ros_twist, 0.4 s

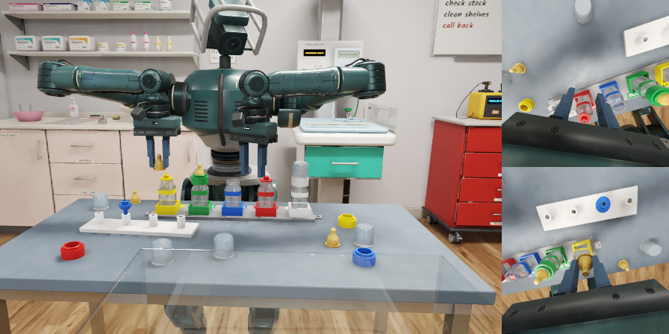R 342 -139 151, 1 0 -100, -1 -100 0, 25. L 400 111 147, -1 0 -100, -56 -83 0, 39. Base. Camera 1267 150 354, -97 -5 -22, -5 100 1

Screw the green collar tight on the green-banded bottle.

right_twist: {linear: {x: -0.035, y: 0.023, z: -0.016}, angular: {x: 0.00, y: 0.00, z: 0.00}}
right_gripper: {position: 0.020}
left_twist: {linear: {x: 0.125, y: 0.246, z: -0.085}, angular: {x: 0.00, y: 0.00, z: 0.84}}
left_gripper: {position: 0.039}
cmd_vel: {linear: {x: 0.000, y: 0.000}, angular: {z: 0.000}}
